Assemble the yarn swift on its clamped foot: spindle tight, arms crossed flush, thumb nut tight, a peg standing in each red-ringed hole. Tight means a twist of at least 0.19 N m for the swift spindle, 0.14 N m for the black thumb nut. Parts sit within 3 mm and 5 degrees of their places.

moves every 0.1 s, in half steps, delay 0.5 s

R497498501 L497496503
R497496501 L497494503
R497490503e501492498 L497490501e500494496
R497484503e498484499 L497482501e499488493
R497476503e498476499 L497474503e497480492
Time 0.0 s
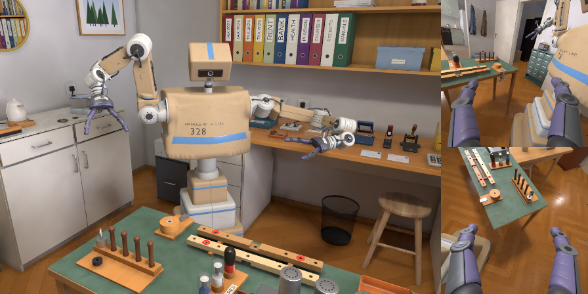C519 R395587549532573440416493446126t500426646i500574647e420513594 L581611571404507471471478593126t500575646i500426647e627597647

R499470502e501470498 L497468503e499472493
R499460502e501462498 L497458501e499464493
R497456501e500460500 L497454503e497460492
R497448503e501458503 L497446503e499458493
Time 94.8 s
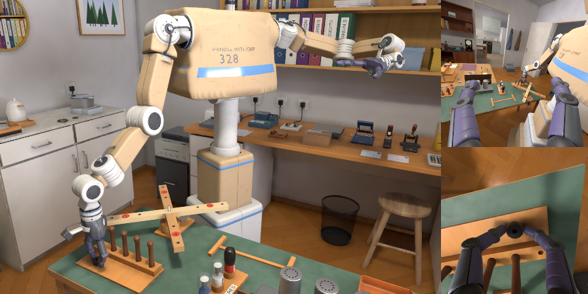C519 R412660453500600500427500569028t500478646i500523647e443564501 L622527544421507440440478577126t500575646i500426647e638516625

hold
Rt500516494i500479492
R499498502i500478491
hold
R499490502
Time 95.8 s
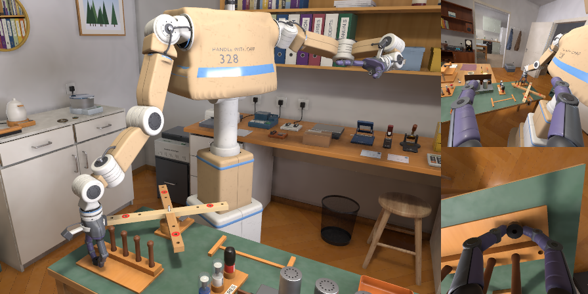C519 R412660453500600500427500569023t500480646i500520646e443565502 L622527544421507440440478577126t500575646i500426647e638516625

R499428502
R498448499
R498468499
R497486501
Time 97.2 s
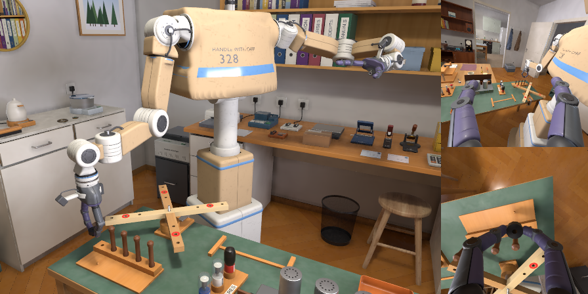C519 R412634453500600500427500569023t500480646i500520646e445568512 L622527544421507440440478577126t500575646i500426647e637516625

B463503486
B478502492
hold
hold
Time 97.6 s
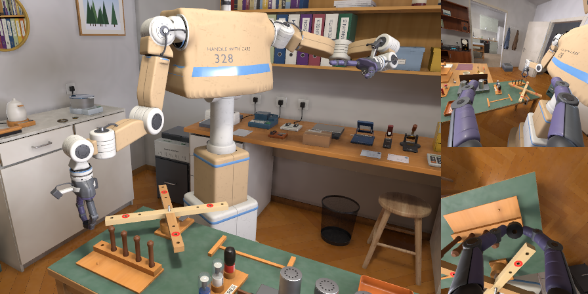C519 R402634466500600500429500571023t500480646i500520646e437569524 L615527550419507442442478579126t500575646i500426647e633516632

hold
hold
hold
R510496508500482500500
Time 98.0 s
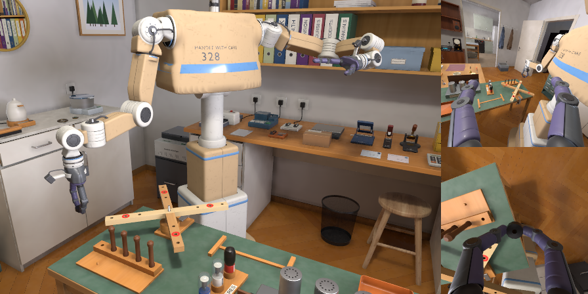C519 R389634485500600499432501574023t500480646i500520646e427568540 L605526561416507445445478581126t500575646i500426647e627516639

R528496505500462500500
R545496506500440500500 L498498499
R556494506500420500500 L498498499
R562494502500406500500
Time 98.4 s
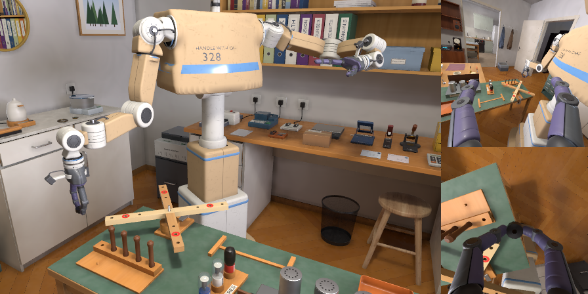C519 R390634484500600500432500574023t500480646i500520646e427568540 L606527559416507445445478581126t500575646i500426647e627516639

R565492494499398497500
R566492492499396497500
R570494494501396498500
R572494499500398500500
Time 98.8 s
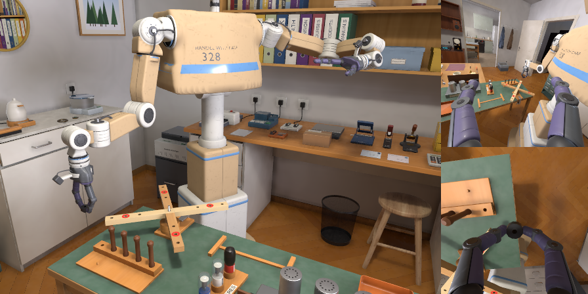C519 R397633485500600500412500547023t500480646i500520646e430570545 L606527559416507445445478581126t500575646i500426647e627516639

R578494506498398499500
R579492513499398497500
R581492518501398498500
R582494523501396498500
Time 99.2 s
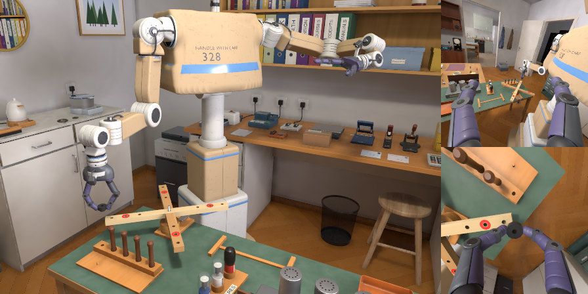C519 R412632484500600500404500473023t500480646i500520646e434571549 L606527559416507445445478581126t500575646i500426647e627516639

R580494526501398498500
R580494533501396498500
R576494536500398500500
R567494536501408498500e524498514
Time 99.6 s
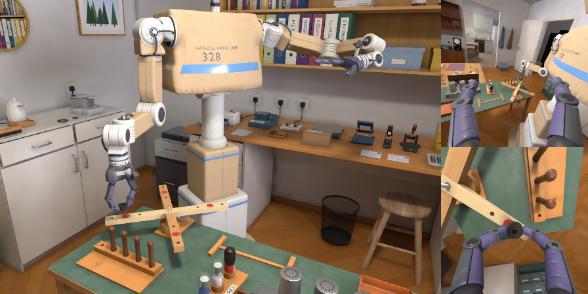C519 R429631486500600499450499413023t500480646i500520646e439571554 L606527559416507445445478581126t500575646i500426647e627516639

R555494534501420498500e526498511
R541496527501438498500
R528502522503456499500
R514510514503476499500
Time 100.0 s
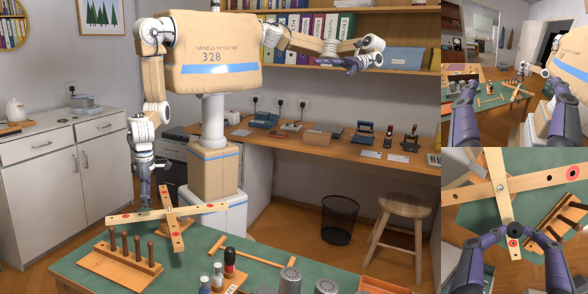C519 R445630491500600499516499401023t500480646i500520646e442571557 L606527559416507445445478581126t500575646i500426647e627516639

R502516505500490500500
R497512501
hold
R497498501501502498500
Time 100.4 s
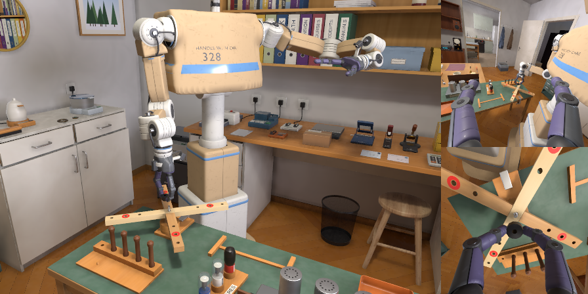C519 R458629498500600499570499428023t500480646i500520646e445571561 L606527559416507445445478581126t500575646i500426647e627516639

hold
hold
hold
hold
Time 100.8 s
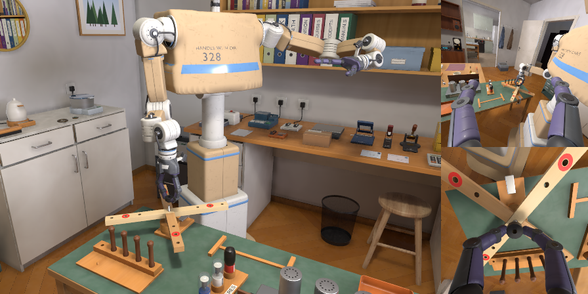C519 R460632500500600500578500437023t500480646i500520646e443571561 L606527559416507445445478581126t500575646i500426647e627516639

hold
R496498498
hold
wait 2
R496500500
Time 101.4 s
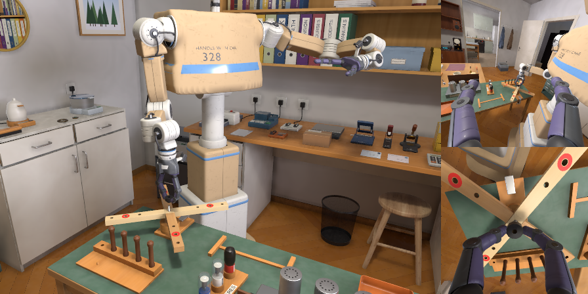C519 R460632500500600500577500436023t500480646i500520646e443571561 L606527559416507445445478581126t500575646i500426647e627516639

R496504498
R496506498
R499504497
R498506499
R498506499
R497508501
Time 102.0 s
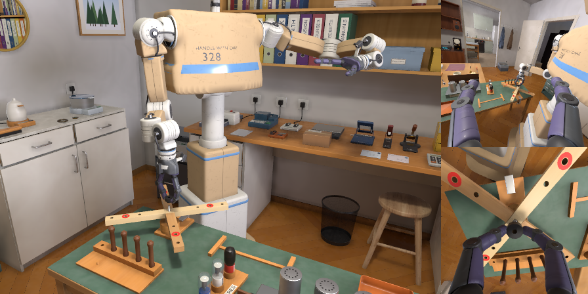C519 R459632499500600500577500436023t500480646i500520646e443571561 L606527559416507445445478581126t500575646i500426647e627516639

R497508501t500516494i500479492
R497508501
R497508501
R497508501
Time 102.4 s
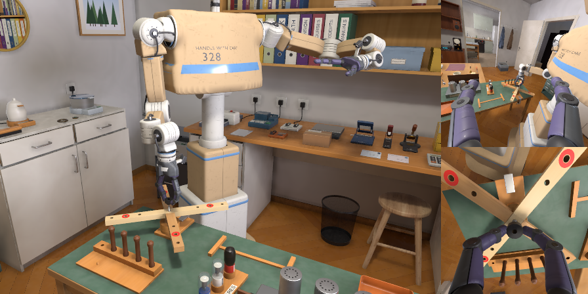C519 R460634499500600500577500436023t500480646i500520646e442572560 L606527559416507445445478581126t500575646i500426647e627516639

R497508501
R497508501
R497508501
R497506501
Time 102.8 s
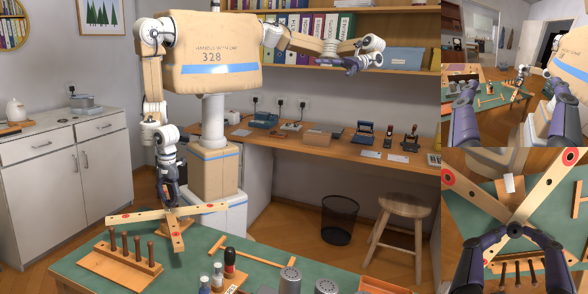C519 R460636499500600500577500436023t500480646i500520646e439572559 L606527559416507445445478581126t500575646i500426647e627516639

hold
R497498501
hold
hold
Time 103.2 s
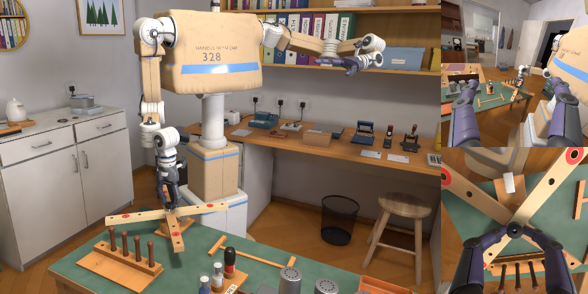C519 R460638499500600500577500436023t500480646i500520646e437572558 L606527559416507445445478581126t500575646i500426647e627516639

hold
hold
hold
R498498499500522500500
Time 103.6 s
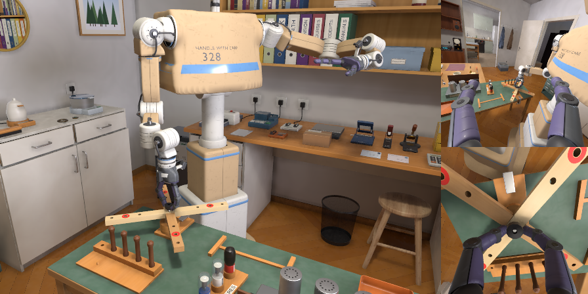C519 R459639499500600500577500436023t500480646i500520646e436572558 L606527559416507445445478581126t500575646i500426647e627516639

R499498502500550500500
R499498502500578500500
R500498500500600500500
R500498500498612499500
R500498500498612499500
R500498500500614500500
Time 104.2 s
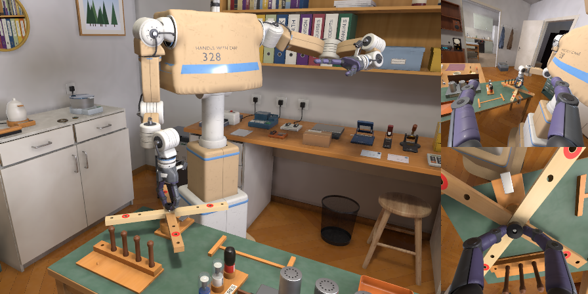C519 R459638499500600500565500424023t500480646i500520646e437572559 L606527559416507445445478581126t500575646i500426647e627516639

R502498501500612500500
R502498501498612499500
R501498498498614499500
R501500498500612500500
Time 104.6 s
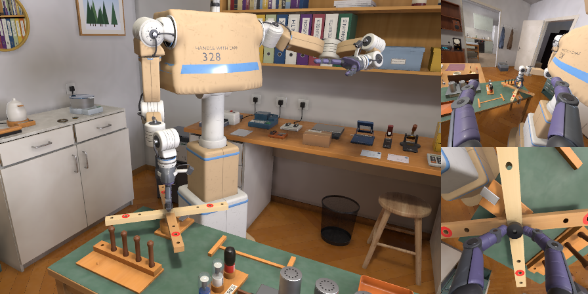C519 R460639499500600500492500400023t500480646i500520646e436572562 L606527560416507445445478581126t500575646i500426647e627516639

R501500498500610500500
R501498498500612500500
R499498497500614500500
R499498497500612500500
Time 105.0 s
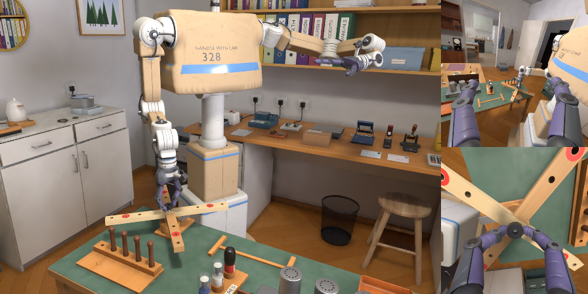C519 R460639499500600500427500431023t500481646i500521647e436572562 L606527559416507445445478581126t500575646i500426647e627516639

R499500497500612500500
R499500497500612500500
R499498497500610500500e508500486
R497498497500610500500
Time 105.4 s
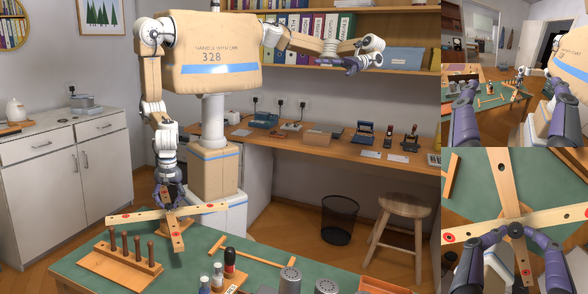C519 R460639499500600500402500518023t500482646i500521647e437572561 L606527559417507445445478581126t500575646i500426647e627516639

R497498497500612500500
R498498499499612502500
R498500499499604502500
R498500499500566500500t500514494i500476491
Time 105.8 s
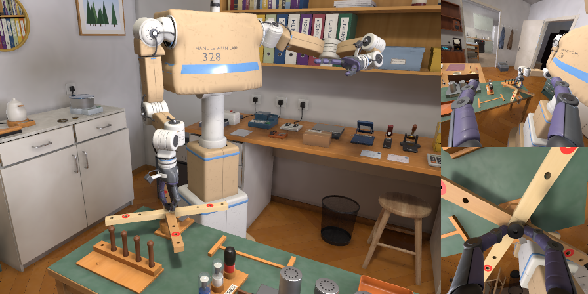C519 R460639498501600500447500585023t500482646i500521647e439572558 L606527559416507445445478581126t500575646i500426647e627516639

R498498499
hold
hold
Rt500507497i500488496
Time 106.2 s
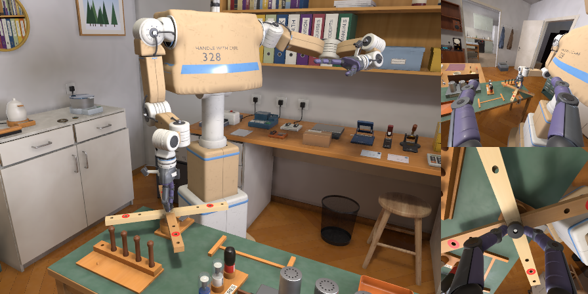C519 R460639498500600500526500597023t500482646i500521647e443571555 L606527559416507445445478581126t500575646i500426647e627516639

R498498499500488500500t500500501i500499500
R499498497500450500500t500498500i500502500
R499500497500410500500t500496500i500504500
R498500499498390499500t500496500i500504500
R497498501498386499500t500497500
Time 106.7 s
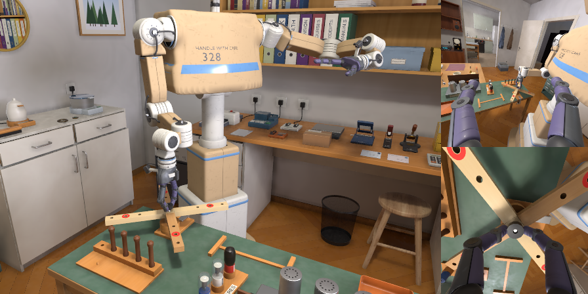C519 R460639498500600500536500593023t500481646i500521647e444571554 L606527560416507445445478581126t500575646i500426647e627516639

R499496502500390500500
R499498502500388500500t500498500
R499498502499392497500t500498500i500499500
R498498504501390498500
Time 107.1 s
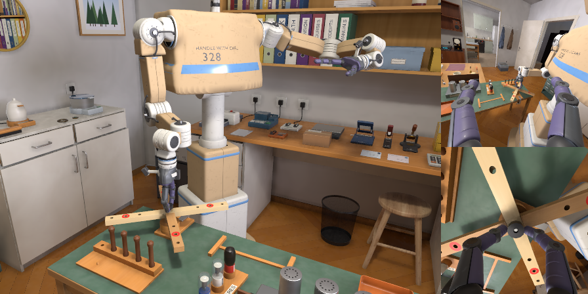C519 R460639498500600500491500600031t500478646i500525647e441572556 L606527559416507445445478581126t500575646i500426647e627516639

R497498503500390500500t500499500
R497498501498388499500
R497498503501390498500
R497498503501390498500
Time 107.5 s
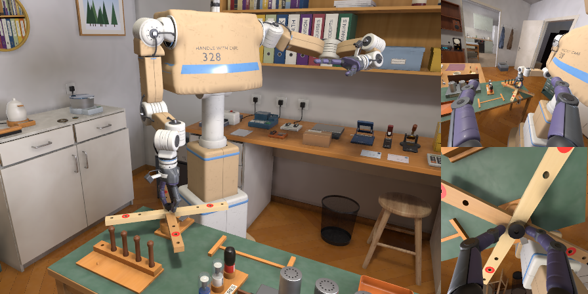C519 R460639498499600500427499568034t500476646i500527647e438572558 L606527559416507445445478581126t500575646i500426647e627516639

R497498501501390498500
R497498501500390500500
R496498500500390500500
R495498502501390498500
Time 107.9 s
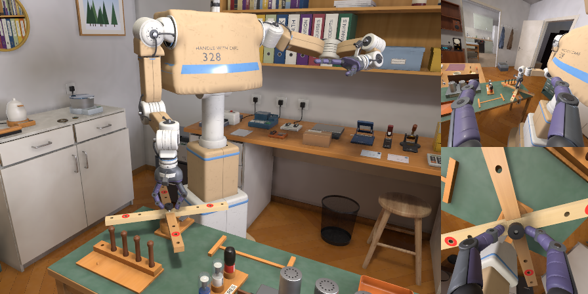C519 R460639499500600500402499482035t500474646i500526647e436572561 L606527559416507445445478581126t500575646i500426647e627516639

R495500502501390498500
R497498501500388500500
R496498498500388500500
R496498498501388498500
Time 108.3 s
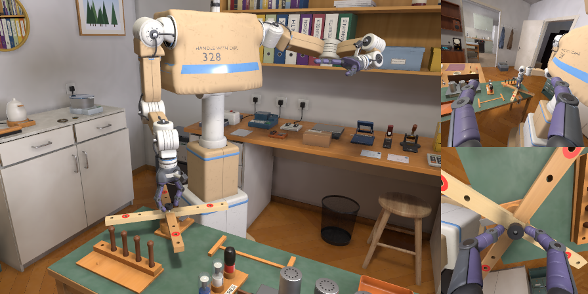C519 R460639499499600500448499415035t500474646i500526647e435572562 L606527559416507445445478581126t500575646i500426647e627516639

R496498498501388498500e504500476
R497498501500388500500
R496498498500390500500
R496500498502388501500
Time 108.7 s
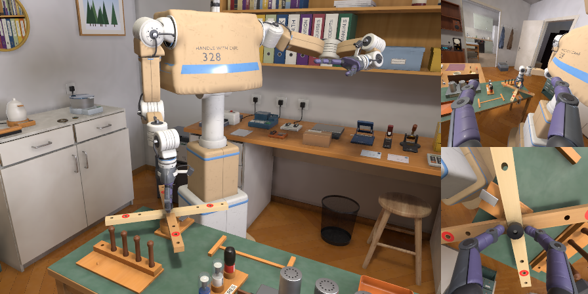C519 R460639499499600500527500404035t500474646i500526647e436572561 L606527560416507445445478581126t500575646i500426647e627516639

R498500499502390501500
R498498499500390500500e499500476
R498498499501388498500e502500484
R498498499500396500500e502498490
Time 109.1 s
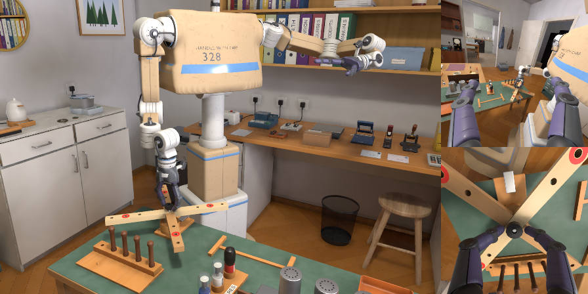C519 R460639499500600499589500455035t500474646i500526647e435571556 L606527559416507445445478581126t500575646i500426647e627516639

R497498501500434500500
R497498501
R497498501500496500500
hold
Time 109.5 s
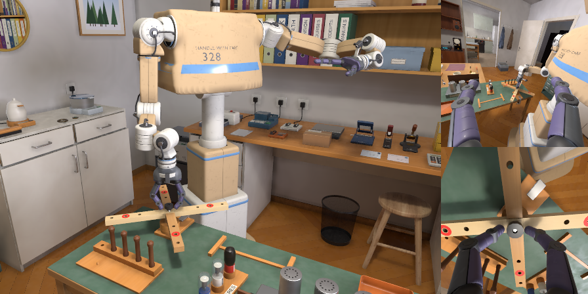C519 R459639498500600499597500526035t500474646i500526647e435571552 L606527559416507445445478581126t500575646i500426647e627516639

hold
R499496502500502500500t500505500i500494500
R498496504500504500500
R498496504500506500500t500505500i500494500e508500512
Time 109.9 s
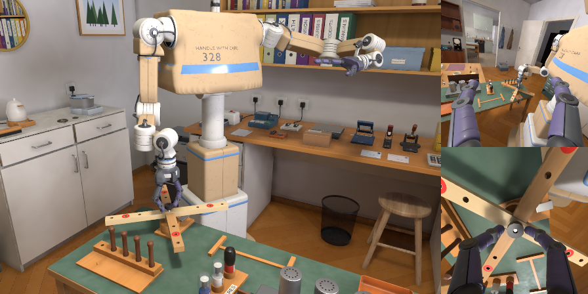C519 R460639498500600499572500569035t500474646i500526647e435571551 L606527560416507445445478581126t500575646i500426647e627516639

R497496503500508500500t500505500i500494500e507500514
R497498501500520500500t500503499i500495498
R497498501500540500500t500508497i500488495
R497498501501572498500t500512495i500481492
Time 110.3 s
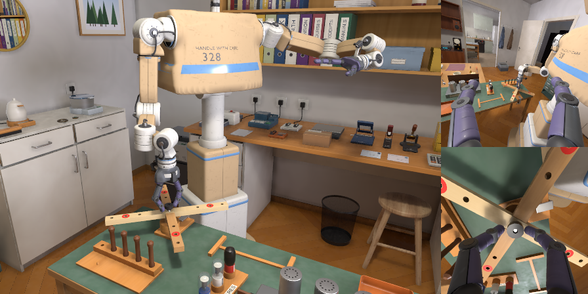C519 R460639498500600499572500569030t500476646i500523647e435571552 L606527559416507445445478581126t500575646i500426647e627516639

R497498501500600500500t500513495i500480492
R497498501500612500500t500514495
R497496501498614499500t500513495
R499496502498614499500
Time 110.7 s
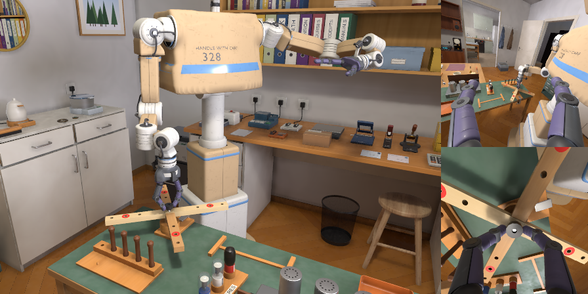C519 R460638499500600500578500563026t500479647i500521648e436572554 L606527559416507445445478581126t500575646i500426647e627516639

R499498502500614500500
R499498502500616500500
R499498502500614500500
R499496502498612499500
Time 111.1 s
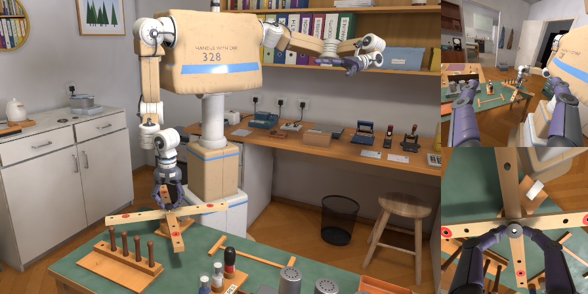C519 R460639499500600500600500502023t500480646i500520646e437572558 L606527559416507445445478581126t500575646i500426647e627516639

R499496502498616499500
R499498502500614500500
R500498500500612500500
R500496500500614500500
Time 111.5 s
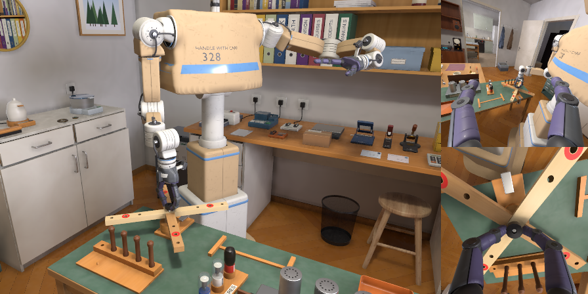C519 R460639499500600500566500425023t500480646i500520646e436572561 L606527559416507445445478581126t500575646i500426647e627516639

R500496500500614500500
R500498500500614500500
R500498500500612500500
R500496500500614500500
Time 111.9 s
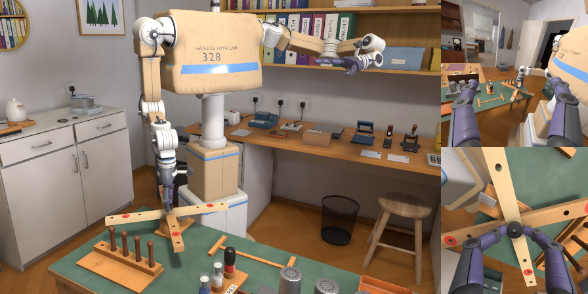C519 R459639499500600500488500401023t500480646i500520646e436572562 L606527559416507445445478581126t500575646i500426647e627516639

R498496499500616500500
R498498499499612502500
R498498499499614502500
R498498499500614500500e511500485
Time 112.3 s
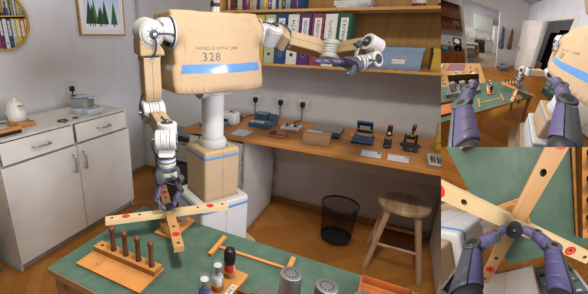C519 R460639499500600500417500444023t500480645i500520646e437572561 L606527559416507445445478581126t500575646i500426647e627516639

R498498499500614500500
R498498499500614500500
R498498499500614500500e518498482
R498498499500612500500e512498486
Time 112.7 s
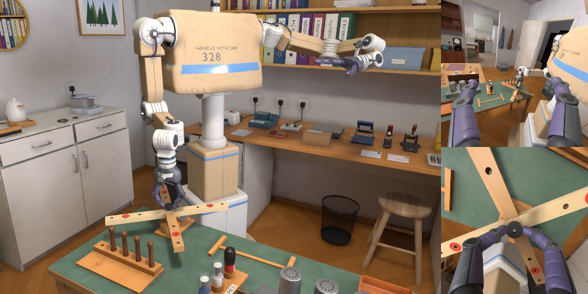C519 R460639499500600500407500535023t500480645i500520646e439572558 L606527559416507445445478581126t500575646i500426647e627516639

R497498501500608500500
R497498501500566500500
R497498501502524501500
hold
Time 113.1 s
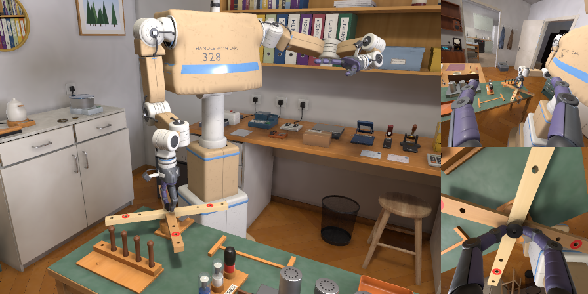C519 R460639499500600500457500590023t500480645i500520646e442572556 L606527560417507445445478581126t500575646i500426647e627516639

hold
R497498501500496500500t500510497i500485495
R497498501498486499500t500503499i500495499
R497496501498448499500t500499500i500501500
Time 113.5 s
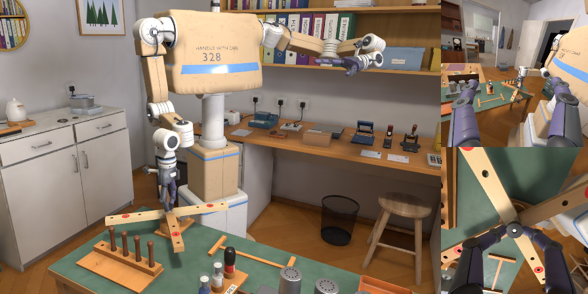C519 R460639499500600499525501597023t500480646i500520646e446571554 L606527559416507445445478581126t500575646i500426647e627516639

R497498501500406500500t500497500i500503500
R496498500500388500500t500496500i500504500
R497498501500382500500
R497498501500382500500i500503500
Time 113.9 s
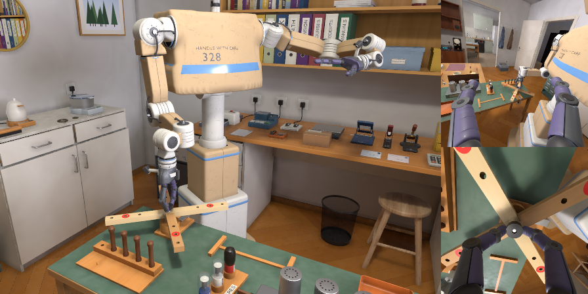C519 R460639499500600500526500596023t500480646i500520646e445571553 L606527559416507445445478581126t500575646i500426647e627516639

R497498501501384498500
R498498499501384498500t500499500
R497498501499382497500
R497498501498382499500
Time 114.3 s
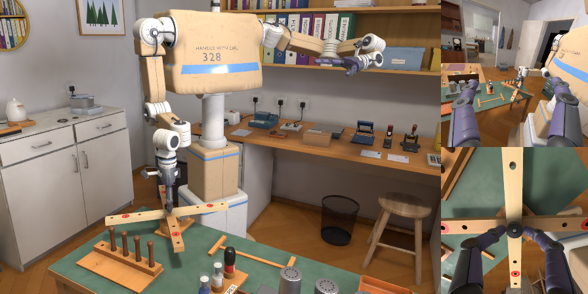C519 R460639499500600500468500595030t500476646i500523647e441572556 L606527560416507445445478581126t500575646i500426647e627516639

R497498501498382499500
R497498501500382500500
R498498499501384498500
R496498498501382498500
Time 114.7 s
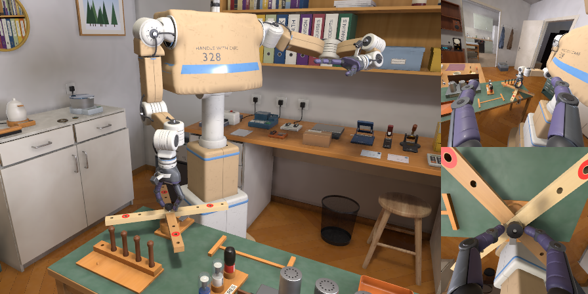C519 R460639499499600500403499525035t500474646i500526647e437572560 L606527559416507445445478581126t500575646i500426647e627516639

R497498501500384500500
R499498502500384500500
R497498501501382498500
R497498501501384498500
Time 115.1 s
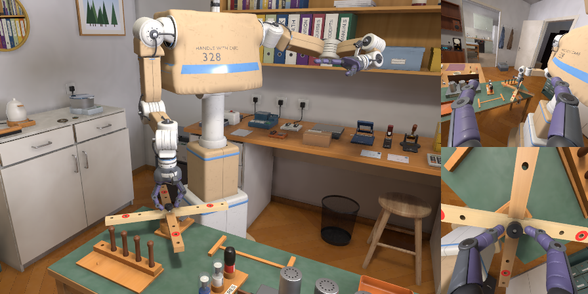C519 R460639499499600500419499441035t500474646i500526647e436572562 L606527560416507445445478581126t500575646i500426647e627516639

R497498501500382500500
R498498499500384500500e503500477
R498498499500380500500
R497500501500380500500
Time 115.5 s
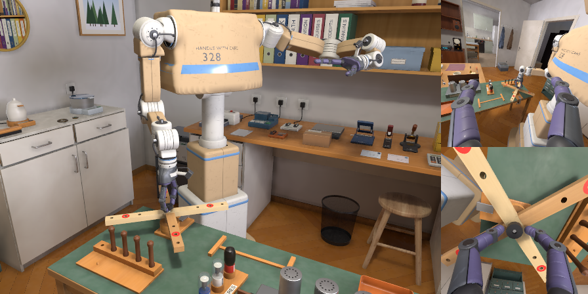C519 R460639499500600500494500400035t500474646i500526647e436572562 L606527559416507445445478581126t500575646i500426647e627516639

R497498501502384501500
R497498501502382501500
R497498501503384499500
R497498501501384498500e500498474
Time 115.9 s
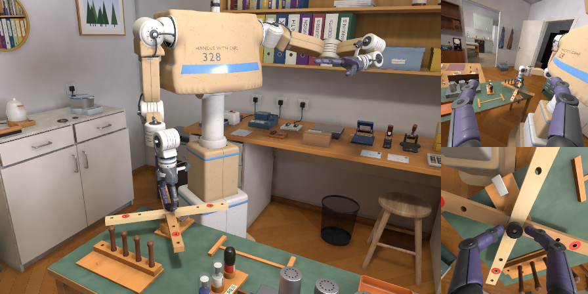C519 R460639499500600499573500432035t500474646i500526647e436572559 L606527560416507445445478581126t500575646i500426647e627516639

R497498501500392500500e498498484
R497500501500432500500
R499500502500476500500
hold
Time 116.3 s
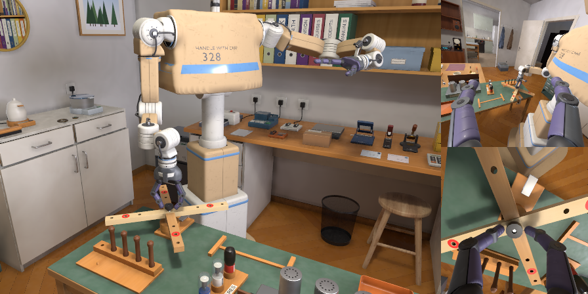C519 R460639499500600499599501513035t500474646i500526647e436572554 L606527559416507445445478581126t500575646i500426647e627516639

R498498499
Rt500505500i500494500
hold
R497498501500502500500t500505500i500494500
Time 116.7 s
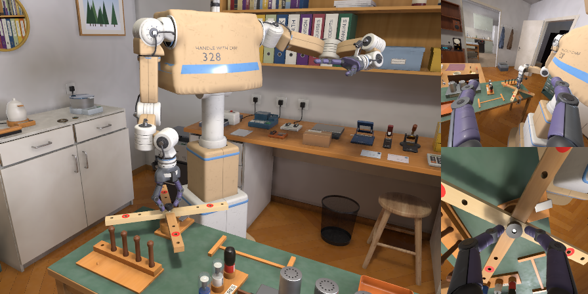C519 R460639499500600499572500569035t500474646i500526647e434571552 L606527559416507445445478581126t500575646i500426647e627516639

R497498501500504500500t500502500i500494500
R497498501500508500500t500503499i500494498
R497498501501522498500t500508497i500487495
R497498501501540498500t500513495i500481492
